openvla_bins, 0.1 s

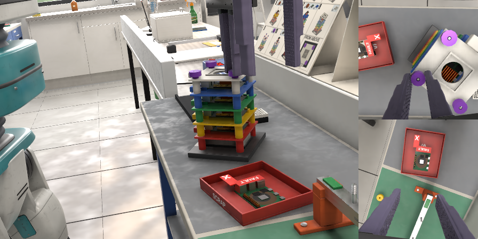R 131 -82 636, 11 95 31, 92 -21 33, 64. L 111 -103 888, 11 95 30, -34 -25 91, 24. Base. Camera 379, -11 -95 -30

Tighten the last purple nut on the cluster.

128 128 128 128 128 128 127 128 128 128 133 171 142 37 128 128 128
